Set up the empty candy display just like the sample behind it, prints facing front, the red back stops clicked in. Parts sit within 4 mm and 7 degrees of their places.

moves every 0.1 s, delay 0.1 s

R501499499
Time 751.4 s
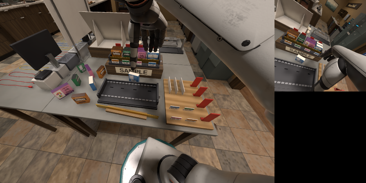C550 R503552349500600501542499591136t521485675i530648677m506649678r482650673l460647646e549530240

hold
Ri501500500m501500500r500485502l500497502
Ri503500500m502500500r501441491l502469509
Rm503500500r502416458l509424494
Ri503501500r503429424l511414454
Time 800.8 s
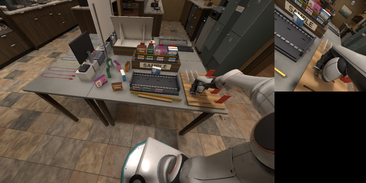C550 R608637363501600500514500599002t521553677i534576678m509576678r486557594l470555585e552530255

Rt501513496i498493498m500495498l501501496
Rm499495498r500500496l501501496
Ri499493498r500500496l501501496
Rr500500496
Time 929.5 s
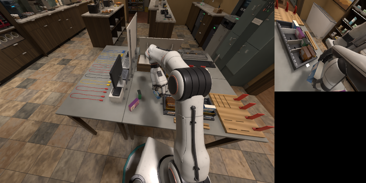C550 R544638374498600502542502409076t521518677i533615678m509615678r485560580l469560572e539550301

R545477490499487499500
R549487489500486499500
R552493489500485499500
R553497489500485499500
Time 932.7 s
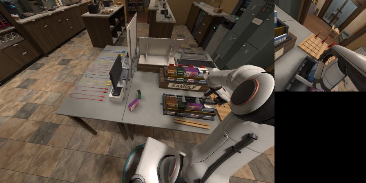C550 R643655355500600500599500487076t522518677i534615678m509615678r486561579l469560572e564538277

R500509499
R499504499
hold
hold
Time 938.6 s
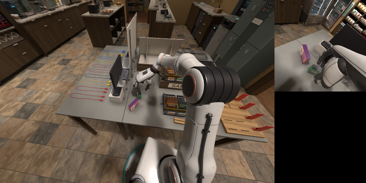C550 R506650384500600500401500486044t521534676i533600678m509599678r486557594l470556584e542548299

R490506500499493501500
hold
hold
R501499499
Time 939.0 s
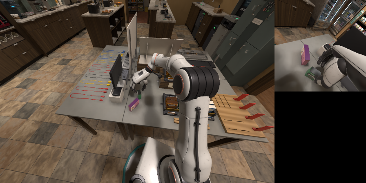C550 R502653384500600499403500477044t521534676i533600678m509599678r486557594l470556584e541551302

hold
R502503500501502500500
R503508500501503500500
R503513499501503500500
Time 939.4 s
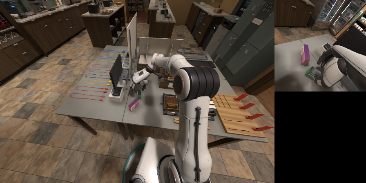C550 R503654385500600500402500479044t521534676i533600678m509599678r486557594l470556584e541551302

R501516499
R500515499
R500511499
R500505499501500501500
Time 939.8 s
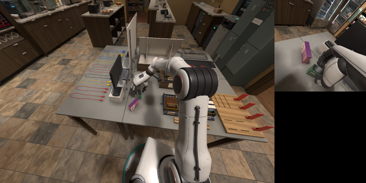C550 R503661385500600500402500481044t521534676i533600678m509599678r486557594l470556584e541552304

hold
R501499499
R501499498
Rt500501500m500499500
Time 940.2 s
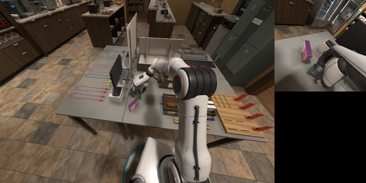C550 R503662385499600501402499481044t521534676i533600678m509599678r486557594l470556584e541552304

Rt500504500i500496500m500495500
hold
Rt500504500m500495500
Rt500503500i500496500m500495500
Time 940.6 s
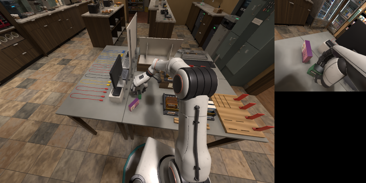C550 R503662385499600501402499481036t521538676i533596678m509595678r486557594l470556584e541552304

Rt500503500m500495500
Rt500503500i500496500m500495500
Rt500503500i500496500m500495500
Rt500503500m500495500
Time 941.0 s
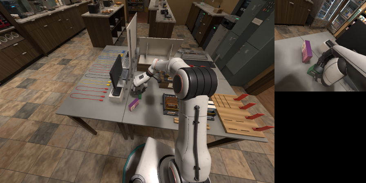C550 R503662385499600501402499481028t521541676i533592678m509589678r486557594l470556584e541552304

Rt500499500i500496500m500501500
Ri500496500
hold
Rt500503500i500501500m500498499
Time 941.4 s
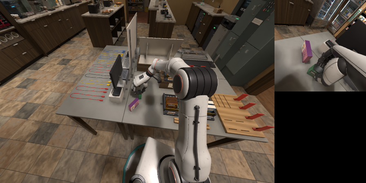C550 R503662385499600501402499481027t521540676i534588678m509589678r486557594l470556584e541552304

Rt501511498i499498499m500494498r500500497l500500498
Rt502518496i499494498m499491497r500500496l500500496
Rt502519494i499490497m499490496r500500496l501500496
Rr500500496l501501496
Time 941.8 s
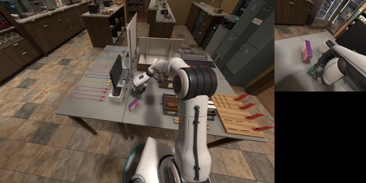C550 R503662385499600501402499481023t522543676i533588678m509588678r486557591l470556582e541552304

Rt501518495i499490497m500490496r500500496l501501496
Rr500500496
Rr500501496l500501497
Rr500501496l500501497
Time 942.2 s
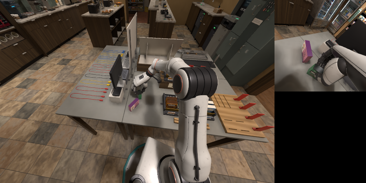C550 R503662385499600501402499481022t522544676i534587678m509587677r486557586l470557577e541552304

hold
R501492499r499501497l500501497
R502484499
R509474497500505499500r499502498l500501498
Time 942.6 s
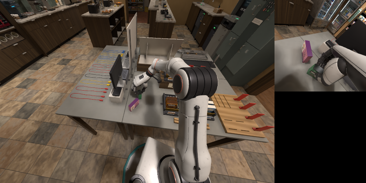C550 R503660385499600501402499481022t522544676i534587678m509587677r486558582l469558574e542551302

R519468494500512498500
R534468492500521498500
R547472490500528497500r500502498
R555477488499532496500
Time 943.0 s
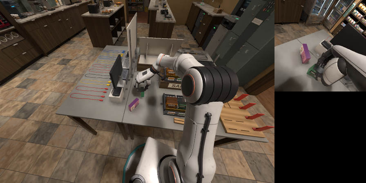C550 R514648382502600501400502504022t522544676i534587678m509587677r486560580l469559573e547541289

R557481487499534496500
R556484488498535496500
R557485488497535496500
R559485488497535495500
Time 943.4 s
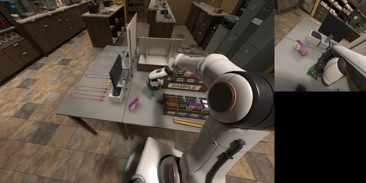C550 R539640377505600496416507554022t522544676i534587678m509587677r486561579l469559572e550534271

R558486489497534495500
R558486489497534496500
R559486489496534496500
R559488489495534496500
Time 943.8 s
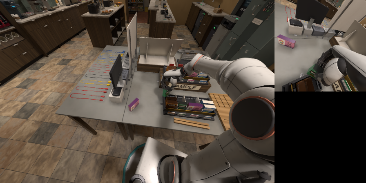C550 R564634372504599488455513588022t522544676i534587678m509587677r486561579l469559572e551531260

R558490490495533497500
R551496491496530498500
R543503492496525497500
R530510494497516497500
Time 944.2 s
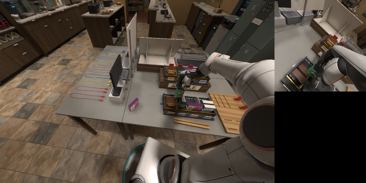C550 R587631368497598481501519598022t522544676i534587678m509587677r486561579l469559572e552531259

R516513497498509498500
R506510498
R501504499
hold
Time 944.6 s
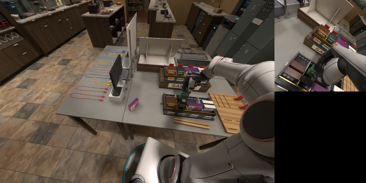C550 R593636366496598479513522597022t521544676i534587678m509587677r486561579l469559572e553531260

hold
R500504500500499498500
R500511500
R499519500
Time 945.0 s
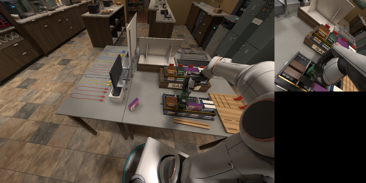C550 R593637366498598479513521597022t521544676i534587678m509587677r486561579l469559572e553531261

R500524500500500499500
R500528499
R500528499
R501524498
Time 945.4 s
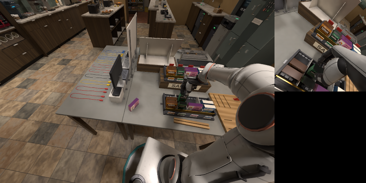C550 R593648367499598478513522597022t521544676i534587678m509587677r486561579l469559572e555533266

R501520498
R501515499
R500511499
R500505499
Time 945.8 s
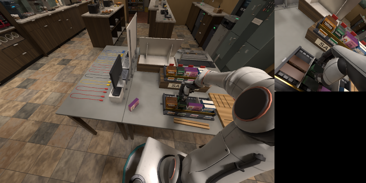C550 R594657367499598478513522597022t521544676i534587678m509587677r486561579l469559572e557534269

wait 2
Rt500509498i499496499m500495499
Rt501500500i500500501m500499500
Rt500499500i500501500m500501500
Rt500499500i500502500m500502500
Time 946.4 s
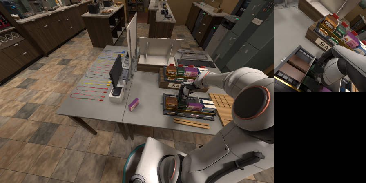C550 R594658367499598478513521597025t521541677i534588678m510588678r486561579l469559572e557534269

Rt500499500i500502500m500503500
Rt500498500i500503500m500503500
Rt500496500i500503500m500503500
Rt500498500i500503500m500504500r500499502l500499502
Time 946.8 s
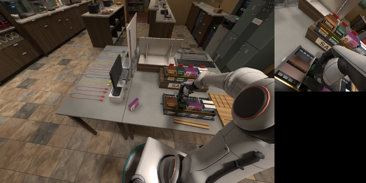C550 R594658367499598478513522597031t521539677i534591678m510591678r486561579l469559572e557534269

Ri500503500l501496504
Rr500497509l501498507
R500497499i500502500r500498506l501499505
R500494499m499501500l501500503
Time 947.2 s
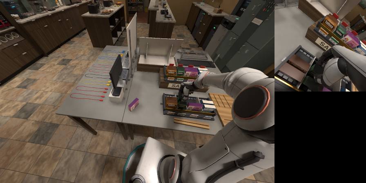C550 R593658367499598478513522597035t521538676i534594678m510594678r486558587l469556578e557534269

R500491499r500498505l500500502
R500490499l500500502
R500489499l500500502
R500488499r500500502l501500502
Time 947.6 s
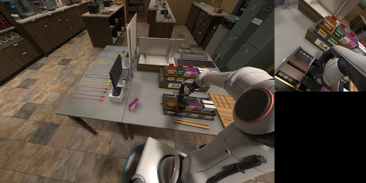C550 R593654367499598479513521597035t521538676i534595678m509595678r486556591l469556581e556533267

R500489499r500501502l501500502
Rl501500503
hold
hold
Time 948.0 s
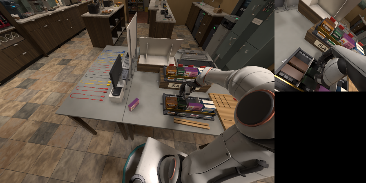C550 R593651367499598479513521597035t521538676i534595678m509595678r486557593l470556584e555533266

hold
R500491500t500497500i500503500m500502500
R497482499t500495500i500505500m500504500
R484479498501496500500
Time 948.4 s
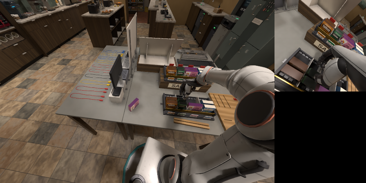C550 R593648367499598479513521597040t521536676i534597678m509597678r486557593l470556584e554532264

R469482496502491500500
R456489494503487501500
R449496493503485501500
R446501493503485501500
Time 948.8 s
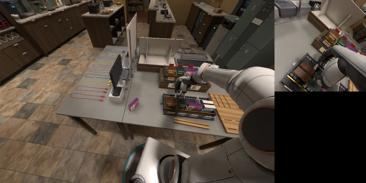C550 R576643365503598483496517598045t521533677i534600678m509599678r486557593l470556584e549530256

R445502493503485502500
R445504493503484502500
R446504493503484503500
R446504493503485503500
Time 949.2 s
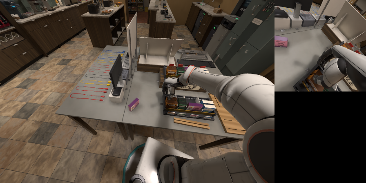C550 R552644363506599488472513595045t521533677i534600678m509599678r486557593l470556584e546530250

R446504493503485503500
R446504493503485503500
R446504494503485504500
R446504493502484504500
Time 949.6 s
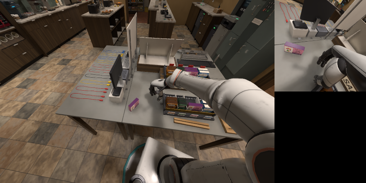C550 R529646361506600494451508587045t521533677i534600678m509599678r486557593l470556584e545529248

R447504493502484504500
R447505494503485505500
R448506494503485505500
R453507494502486504500
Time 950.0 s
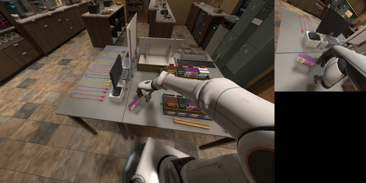C550 R505648359504600498432504573045t521533677i534600678m509599678r486557593l470556584e544530252

R460508495501488504500
R471510496501492504500
R481509497501495503500
R492505498
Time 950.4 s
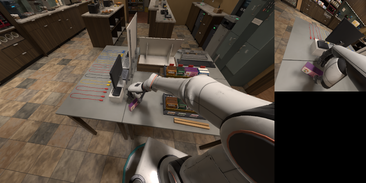C550 R492652357501600500422501563045t521533677i534600678m509599678r486557593l470556584e542530258

hold
R501500500
hold
hold
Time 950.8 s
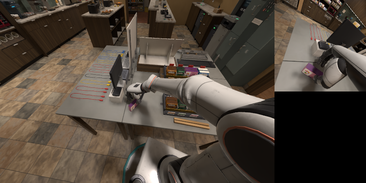C550 R491653357500600500422500563045t521533677i534600678m509599678r486557593l470556584e542530258

hold
R500505499
R500510499500501500500
R500515499
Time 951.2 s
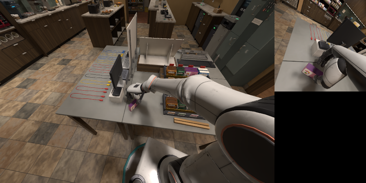C550 R491655357500600500422500563045t521533677i534600678m509599678r486557593l470556584e541531260

R501515500
R501513499
R501509499
R501504499
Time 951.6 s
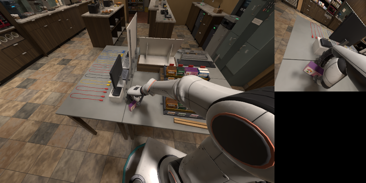C550 R491661357500600500423500563045t521533677i534600678m509599678r486557593l470556584e540532263

hold
hold
Rt500504500i500497500m500497500
Rt500506500i500495500m500495500
R500500500
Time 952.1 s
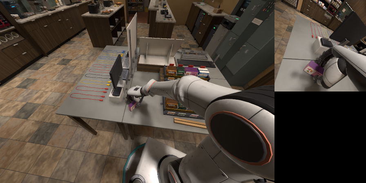C550 R491661357500600500423500563042t521535677i534598678m509598678r486557593l470556584e540532264

Rt500504500i500495500m500495500
Rt500504500i500495500m500495500
R501499499i500495500m500495500
Rt500504500i500495500m500495500
